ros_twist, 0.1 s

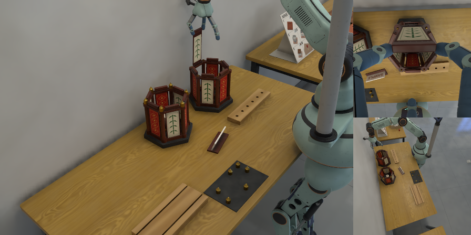R 645 -15 370, 12 -2 -99, -52 -85 -5, 105, tips 0 -39 146, 37 24 147, -85 49 136. Base. Camera -377 1266 1069, 55 -59 -59, -75 -66 -4

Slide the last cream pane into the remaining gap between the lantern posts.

twist: {linear: {x: -0.001, y: -0.005, z: -0.001}, angular: {x: 0.00, y: 0.00, z: 0.00}}
gripper: {position: 0.089}
thumb: {thumb_x: 0.000, thumb_y: 0.000, thumb_z: 0.000}
index: {index_x: 0.000, index_y: 0.000, index_z: 0.000}
middle: {middle_x: 0.000, middle_y: 0.000, middle_z: 0.000}
cmd_vel: {linear: {x: 0.000, y: 0.000}, angular: {z: 0.00}}
